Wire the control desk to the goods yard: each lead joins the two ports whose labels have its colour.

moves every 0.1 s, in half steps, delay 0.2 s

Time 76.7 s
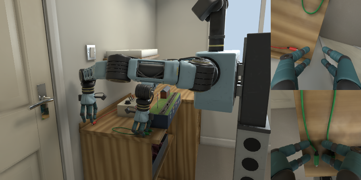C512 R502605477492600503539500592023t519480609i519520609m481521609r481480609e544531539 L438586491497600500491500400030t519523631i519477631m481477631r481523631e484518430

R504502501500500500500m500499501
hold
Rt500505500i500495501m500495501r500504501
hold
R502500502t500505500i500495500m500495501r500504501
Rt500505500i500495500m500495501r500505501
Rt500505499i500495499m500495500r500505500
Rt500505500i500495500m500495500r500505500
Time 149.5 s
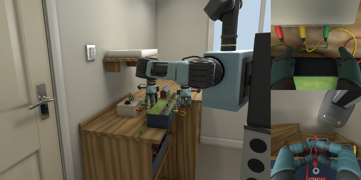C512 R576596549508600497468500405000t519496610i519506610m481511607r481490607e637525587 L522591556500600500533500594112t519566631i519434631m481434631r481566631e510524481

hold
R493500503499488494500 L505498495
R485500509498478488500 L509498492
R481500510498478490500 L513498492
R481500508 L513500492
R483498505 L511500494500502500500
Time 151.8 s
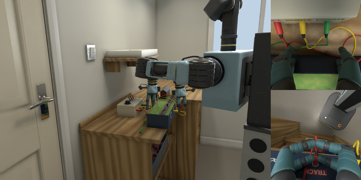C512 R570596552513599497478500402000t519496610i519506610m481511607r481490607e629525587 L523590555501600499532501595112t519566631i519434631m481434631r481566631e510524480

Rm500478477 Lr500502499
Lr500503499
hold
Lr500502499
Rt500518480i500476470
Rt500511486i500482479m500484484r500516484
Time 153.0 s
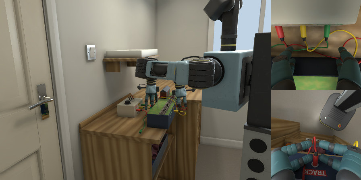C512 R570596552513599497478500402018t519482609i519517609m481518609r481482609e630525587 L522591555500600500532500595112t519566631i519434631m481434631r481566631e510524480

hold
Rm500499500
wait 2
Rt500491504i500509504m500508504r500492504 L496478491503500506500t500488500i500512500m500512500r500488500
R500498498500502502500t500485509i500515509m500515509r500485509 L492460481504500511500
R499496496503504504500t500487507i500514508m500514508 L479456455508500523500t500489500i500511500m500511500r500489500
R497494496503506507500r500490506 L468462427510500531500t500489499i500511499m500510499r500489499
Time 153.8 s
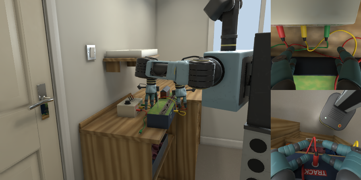C512 R570596552513599497478500402032t519475612i519524611m481523611r481476611e630525587 L521589555499600501532500595103t519559632i519440632m481440632r481560632e510523480

R497494496504508509500r500493503 L455466403509500525500t500489500i500511500m500510500r500489500e437448414
R495494497502508510500 L450466387504500511500t500495500i500510500m500510500r500490500e437456402
R495494497504508511500 L449472379500502498500t500495500i500505500m500504500r500495500
R495492497504510511500r500499499 L448478375494502489500i500503500m500504500r500497500
R495492497504510511500r500501499 L444480374493502485500t500496500i500506500m500505500r500494500
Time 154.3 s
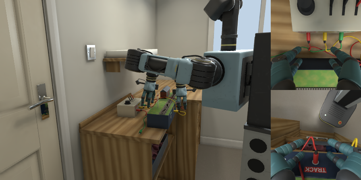C512 R570595552508600498473500404053t519465617i519535618m481535618r481463619e631524587 L514581540484599506532499595073t519545631i519456631m481455632r481544631e499514467

R495494497504510511500r500502499 L438476377493500485500t500488499i500519498m500519498r500481498
R492496500 L435472382493500485500t499500500i500500499m500501500r500499500
R486498503 L433470384493500487500t500503500i500495500r500505500
R479498506 L433470384m500492500
R471498508500502500500 L431470385495500493500
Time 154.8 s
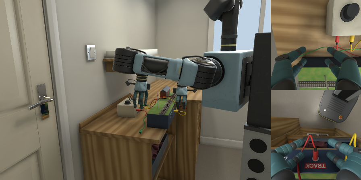C512 R568594552501600500468500405053t519465617i519535618m481535618r481465618e634524587 L502577516493600504533499594057t518538631i519465631m481464631r481535631e490512442

R458498512 L433470382495498493500t500501500e507502385
R446498514500502500500 L431472385e514504390
R438498518500502500500 L435474392497500493500
R442498515500504500500 L441480405
R465498509 L459486434
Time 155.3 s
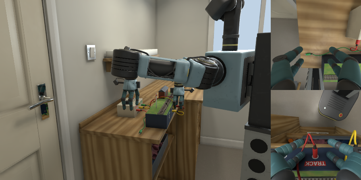C512 R563594553500600500467500406053t519465617i519535618m481535618r481464618e630524587 L489570493498600502533499594067t519542631i519459631m481458631r481542631e489513418

R490498500m500501500
R504498497 L491496485
hold
hold
hold
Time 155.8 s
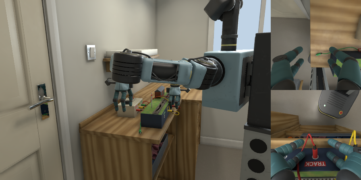C512 R558594554500600501466500406053t519465617i519535618m481535618r481465618e626524586 L482568483500600501533499594067t519542631i519458631m481458631r481542631e492514406

hold
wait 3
L502500502
hold
hold
hold
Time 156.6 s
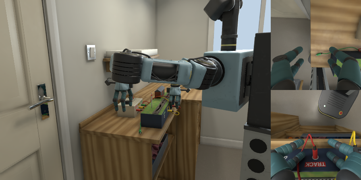C512 R558594554500600500465500406053t519465617i519535618m481535618r481465618e626524586 L483568483500600500533500594067t519542631i519458631m481458631r481542631e492514406

hold
R506462497t500511491i500489491m500489491r500511491
R511430492500498500500e510470500
R507422474500484500500t500510494i500490493m500490493r500510493e495464497
R499434449498468498500t500503498i500492497m500493497r500508497
R485452419498444498500t500504500i500497499m500497499r500503499
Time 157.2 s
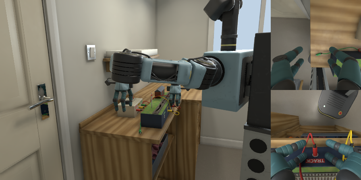C512 R559592554500600500465500406042t519472613i519530614m481530614r481470614e627523586 L483568483500600500533500594067t519542631i519458631m481458631r481542631e492514407

R474460393498426498500t500502499i500498498m500497498r500502498
R468466376499414496500t500506497i500492495m500492495r500508495
R465470370500410498500t500502499i500496498m500496498r500504498
R470474382500416498500t500505498i500492497m500493497r500508497
R477478401500430498500t500498502i500503503m500503503r500497503
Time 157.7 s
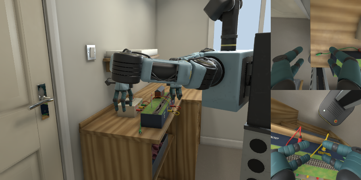C512 R556579538501600500502500400023t519480608i519520608m481520608r481480608e616517584 L483568483500600500533500594067t519542631i519458631m481458631r481542631e492514407

R486484436498454498500 L504498499
R494492467498476500500
R500496488i500502501m500502501r500498501
hold
hold
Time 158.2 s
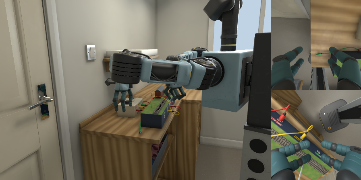C512 R551575521503600501544500410022t519480609i519519609m481519609r481481609e600516577 L482568483500600500533500594067t519542631i519458631m481458631r481542631e492514406

hold
hold
hold
R505500503
hold
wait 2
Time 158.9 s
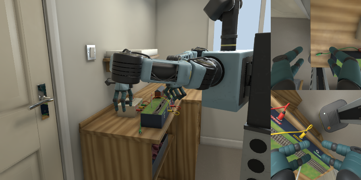C512 R551575520502600501546500411023t519480609i519520609m481520609r481480609e600516577 L483568483500600500533500594067t519542631i519458631m481458631r481542631e492515406

hold
B499504500
B495515501
B490530502
B487541503
B486546504
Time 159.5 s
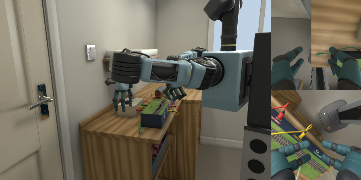C512 R550575519502600500546499411023t519480609i519520609m481520609r481480609e599516575 L482568481500600500533500594067t519542631i519458631m481458631r481542631e491514404

B486543503
B489532502
B494517501
hold
L506498509498500500500
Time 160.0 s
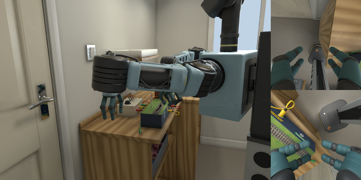C512 R540575496502600501547500412023t519480609i519520609m481520609r481480609e589516554 L472569458500600501532499595067t519542631i519458631m481458631r481542631e483514382

hold
hold
hold
hold
hold
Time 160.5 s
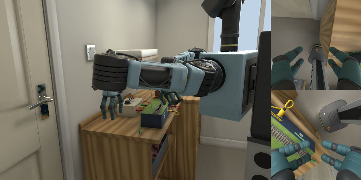C512 R540575496502600500547499412023t519480609i519520609m481520609r481480609e588516553 L472568457500600500532500595067t519542631i519458631m481458631r481542631e482515381

L505498503
hold
hold
R498500498500498500500
R478504490502484500500
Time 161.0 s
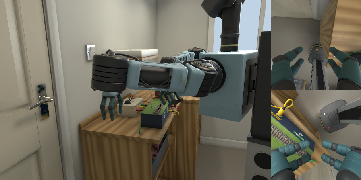C512 R540575495502600501547499412023t519480609i519520609m481520609r481480609e588516553 L472568457500600500532500595067t519542631i519458631m481458631r481542631e482514381

R452510481502468498500
R419518470504448497500
R393524463503432495500
R377532462506422497500
R369540464506416497500
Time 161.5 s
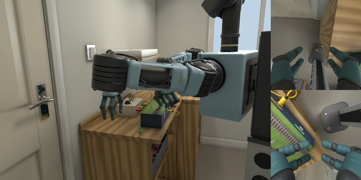C512 R535576493503600501556500417023t519480609i519520609m481520609r481480609e582517549 L472568457500600500532500595067t519542631i519458631m481458631r481542631e482514381

R374550471506420499500
R388556480506428501500
R421554501505438503500
R450548517503450504500
R476540523501464504500
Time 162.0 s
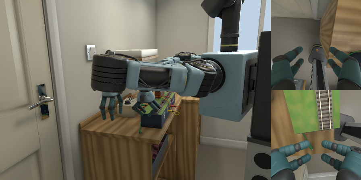C512 R508585486505600507592498461023t519480609i519520609m481520609r481480609e565522531 L472569457500600500532500595067t519542631i519458631m481458631r481542631e482514381

R491532518499476504500
R499524506499486504500
R502520498
R503512493
hold
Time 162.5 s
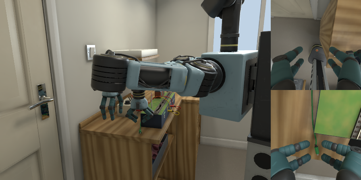C512 R502593489502600509599500485023t519480609i519520609m481520609r481480609e563526528 L472568457500600500532500595067t519542631i519458631m481458631r481542631e482514381

R504500497500500500500
hold
hold
R502514500500496500500
R502528498500490500500
R501538496500488500500
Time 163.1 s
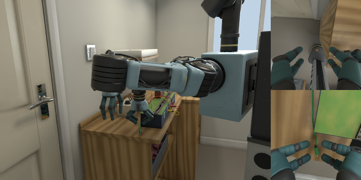C512 R502595488501600509599500486023t519480609i519520609m481520609r481480609e563526527 L472568457500600500532500595067t519542631i519458631m481458631r481542631e482514381

R501538496500488500500
R502534498500490500500
R502528500
R504524499
R504520499
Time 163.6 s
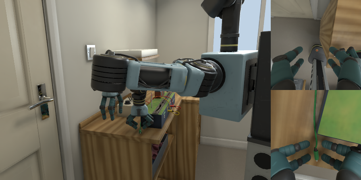C512 R501601488501600509600500493023t519480609i519520609m481520609r481480609e562530526 L472568457500600500532500595067t519542631i519458631m481458631r481542631e482514381

hold
R502506500
hold
hold
Rt500505500i500495500m500495500r500504500
hold
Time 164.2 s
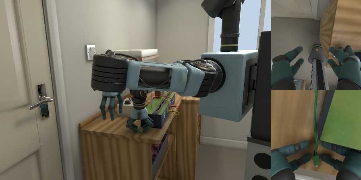C512 R501605487501600509600500494023t519480609i519520609m481520609r481480609e562531526 L472568457500600500532500595067t519542631i519458631m481458631r481542631e482514381

Rt500505500i500495500r500504501
Rt500505500i500495500m500496501r500504501
Rt500505500i500495500m500496501r500504501
Rt500505500i500495500m500496501r500504501
Rt500505500i500495500m500498501r500502501
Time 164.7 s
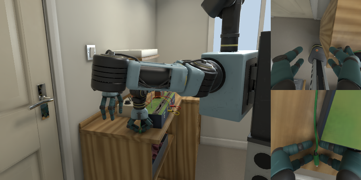C512 R501605487501600509600500494012t519486609i519514609m481515608r481485608e562532525 L472569457500600500532500595067t519542631i519458631m481458631r481542631e482514381

Rt500505500i500495500m500501500r500499500
Rt500505500i500495500r500499500
Rt500505500i500495500
Rt500501499i500499499m500499500r500501500
Rt500508493i500488490m500488493r500512493
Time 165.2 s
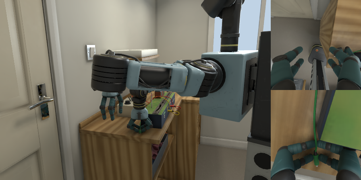C512 R501605487501600508600500494000t519493610i519508610m481513608r481487608e562532525 L472568457500600500532500595067t519542631i519458631m481458631r481542631e482514381

Rt500514485i500479478m500479483r500520483
Rt500518480i500475470m500476474r500524474
Rt500517482i500476472m500477475r500523475
Rt500516485i500478475m500478476r500522476
hold
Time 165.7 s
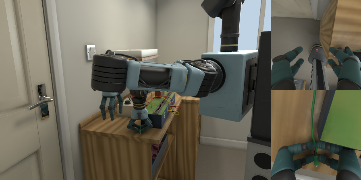C512 R501605487501600509600500494000t519495607i519506607m481510607r481490607e562532525 L472568457500600500532500595067t519542631i519458631m481458631r481542631e482514381

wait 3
R502488500
R502474500500502500500
R500450498
R498428498500504500500
R494396501500506500500
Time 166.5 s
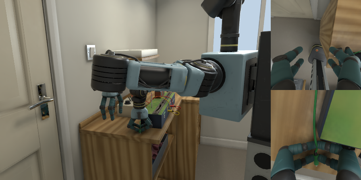C512 R501604487501600509600500494000t519496606i519505607m481510607r481490607e562531526 L472569457500600500532500595067t519542631i519458631m481458631r481542631e482514381

R492368510500510500500
R499352527500516500500
R507350546500524500500
R520360572500530500500
R530376596500538500500
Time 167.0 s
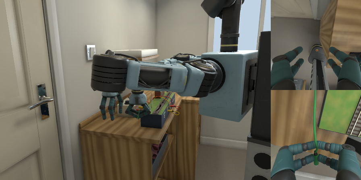C512 R500583489501600508599500489000t519496606i519505607m481510607r481490607e563521527 L472569457500600500532500595067t519542631i519458631m481458631r481542631e482514381

R541400619500548500500
R549424631500558498500 L507500503
R557450628500562498500 L534508518
R563472616502566498500 L564516535
R576488600502578498500i500478476 L592528548
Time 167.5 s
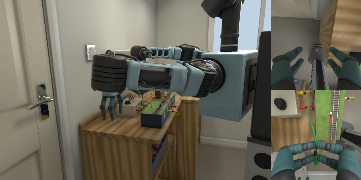C512 R505560507503600508593501462000t519496606i519505607m481510607r481490607e572511538 L472569457500600500532500595067t519542631i519458631m481458631r481542631e482514381

R590500587502590498500 L610536555
R604512564500598500500 L614544554
R615522539500602500500 L611548550e486500576
R623536507500602498500 L602554544e490500577
R629550482500602498500 L591556540e492506575
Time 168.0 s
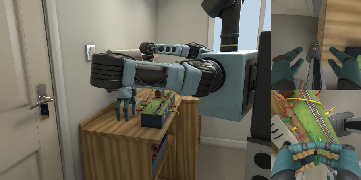C512 R518556526506600506565500424000t519496606i519505607m481510607r481490607e588509551 L486573465500600500532500595067t519542631i519458631m481458631r481542631e480514390

R626570456499596496500 L576556535
R619584439498588498500 L561550531
R597594433497572496500 L544542526
R573596435498556498500e526532509 L530532521
R549586446498538498500e509526504 L519522517
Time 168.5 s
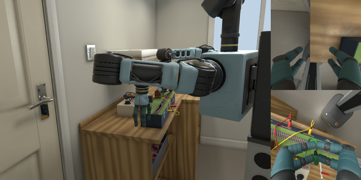C512 R542565525507600501502501400000t519496606i519505607m481510607r481490607e607513560 L505584473500600500532500595067t519542631i519458631m481458631r481542631e478515404

R529570460498524498500 L510514512
R518544474498514498500
R510522486 L502502502500502500500
R505508493 L502500500
hold
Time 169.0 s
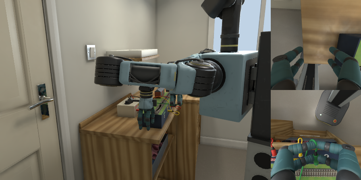C512 R554583514508600497469500405000t519496606i519505607m481510607r481490607e610519561 L510590478500600500532500595067t519542631i519458631m481458631r481542631e478518410

hold
hold
hold
L506498511
L510498522
L514498532
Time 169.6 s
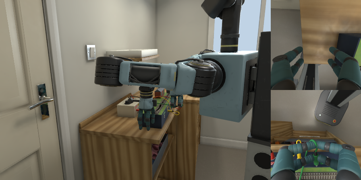C512 R554584514508600497468500405000t519496606i519505607m481510607r481490607e610519561 L510590478500600500533500595067t519542631i519458631m481458631r481542631e478518411

L515500538
L515500538
L513500538
L513500538t500505500
L513500534t500507500r500507500
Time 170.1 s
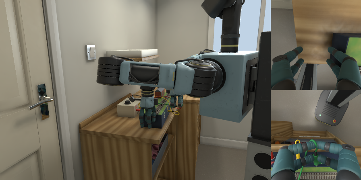C512 R554584513508600497468500405000t519496606i519505607m481510607r481490607e610519561 L512590483500600500532500595063t519538631i519458631m481458631r481538631e479518416

L508498521498500502500t500510500r500510500
L505494503t500511499r500512499
L501492496t500512499r500513499
Lt500510499r500511499
Lt500508499r500509499
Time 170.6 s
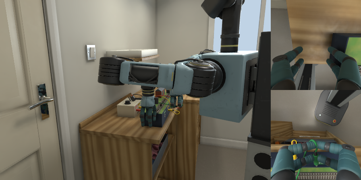C512 R554584513508600497468500405000t519496606i519505607m481510607r481490607e610519561 L513590486501600501532499595064t519538631i519458631m481458631r481538631e479518419

L502498500r500506499
Lt500502500i500502500m500502500r500501500
Lt500492500i500511499m500512499r500488500
R502504498 L493492497t500478499i500530495m500530495r500468496e499492494
R500512492 L476480492t500463492i500548482m500548482r500449483e499486486
R500520488 L451464499t500456482i500554466m500553466r500444466
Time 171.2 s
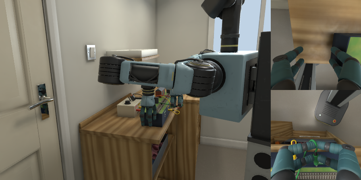C512 R554584514508600497468500405000t519496606i519505607m481510607r481490607e610519561 L512589486500600500532500595070t519546631i519459631m481459631r481546631e479518419

R497526484 L428448520t500501502i500491504m500491504r500506503
R497528482 L422442551t500512507r500517509
R497528482 L430446584r500516508
R498524488 L453460586m500490504
L475478560
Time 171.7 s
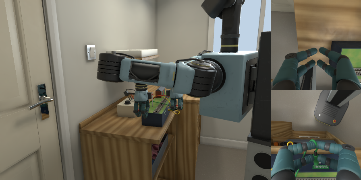C512 R554588512509600497468500405000t519496606i519505607m481510607r481490607e608521561 L503582488500600500532500595013t519519629i519489627m481487627r481514628e479515417

R501506496502500502500 L491490530i500498501
L500496508
hold
R502500498500500500500 L502498498500500500500
hold
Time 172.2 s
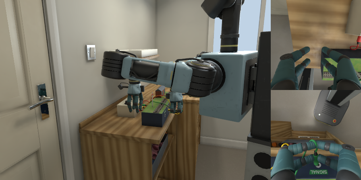C512 R553591510508600497468500405000t519496606i519505607m481510607r481490607e606522560 L496577500500600500532500595029t519523631i519477631m481477631r481522631e481514425

hold
hold
R499502496 L506498529
R499504496 L510500563
R499510494 L516502595
